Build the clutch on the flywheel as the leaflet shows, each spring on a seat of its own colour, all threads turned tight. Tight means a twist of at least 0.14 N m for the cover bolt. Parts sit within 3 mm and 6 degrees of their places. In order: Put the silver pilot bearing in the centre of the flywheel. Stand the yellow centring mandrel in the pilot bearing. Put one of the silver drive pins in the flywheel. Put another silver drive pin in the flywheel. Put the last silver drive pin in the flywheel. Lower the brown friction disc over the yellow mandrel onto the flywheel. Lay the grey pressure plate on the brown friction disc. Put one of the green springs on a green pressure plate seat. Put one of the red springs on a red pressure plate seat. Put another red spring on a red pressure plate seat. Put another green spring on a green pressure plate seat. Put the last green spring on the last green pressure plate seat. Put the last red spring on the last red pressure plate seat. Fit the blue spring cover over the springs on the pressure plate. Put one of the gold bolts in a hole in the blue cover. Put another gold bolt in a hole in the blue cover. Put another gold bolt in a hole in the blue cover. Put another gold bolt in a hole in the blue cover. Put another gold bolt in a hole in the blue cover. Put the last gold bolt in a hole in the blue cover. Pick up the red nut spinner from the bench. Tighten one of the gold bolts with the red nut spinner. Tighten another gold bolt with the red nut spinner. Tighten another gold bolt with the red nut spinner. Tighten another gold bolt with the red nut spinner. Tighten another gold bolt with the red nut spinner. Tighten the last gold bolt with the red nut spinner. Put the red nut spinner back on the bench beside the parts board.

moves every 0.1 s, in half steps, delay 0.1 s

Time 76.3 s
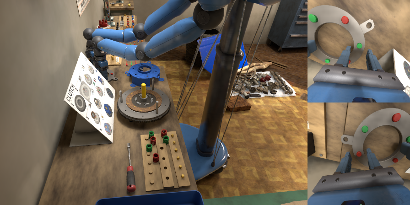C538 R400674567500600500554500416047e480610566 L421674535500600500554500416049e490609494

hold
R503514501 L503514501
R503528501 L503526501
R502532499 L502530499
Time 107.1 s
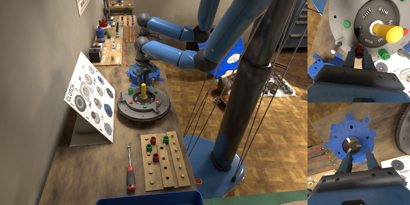C538 R486644541500600500496500400042e564599530 L486655485500600500416500446024e553592441

hold
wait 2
L502498499500500500510
hold
hold
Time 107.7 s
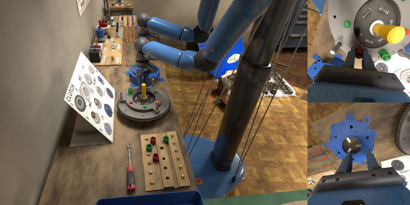C538 R486644541500600500496500400042e564599530 L486656485499600500416500446024e553592441

hold
hold
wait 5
L500484500
L500468500
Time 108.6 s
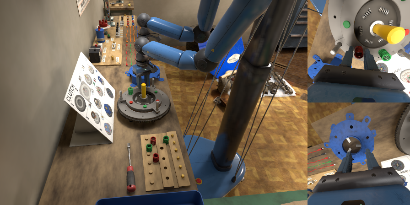C538 R486644541500600500496500400042e564599530 L486656485500600500416500446034e553592441

L499458498
L502452493
L505444479500502500500
L507440461500504500500
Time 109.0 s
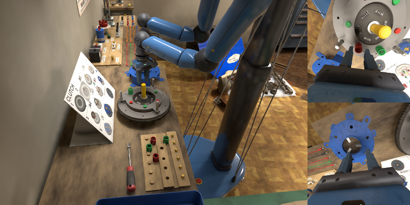C538 R486644541500600500496500400042e564599530 L486647484499600500416500446034e553593440

L512444434500506500500
L516456409500508500500
L518478391499510498500
L521500384499512498500
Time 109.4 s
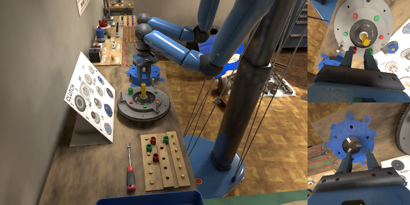C538 R486644541500600500496500400042e564599530 L488636473499600501414500449034e558595434

L521518384497512499500
L521532388498510501500
L520542391498510501500
L518548393498510501500
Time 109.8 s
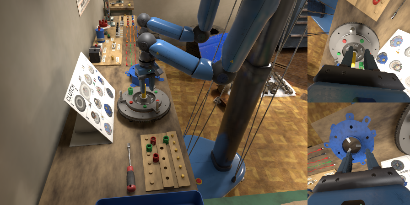C538 R486644541500600500496500400042e564599530 L493638445500600501409500458034e569598425

L517562400498510501500
L515576407497508499500
L516582411497508499500
L516580415500508500500
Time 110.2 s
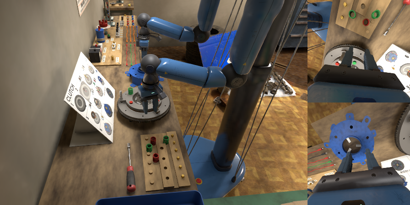C538 R486644541500600500496500400042e564599530 L497651424500600501407500464034e577599422

L513570429500508500500
L510558445498506501500
L505540466
L503524486
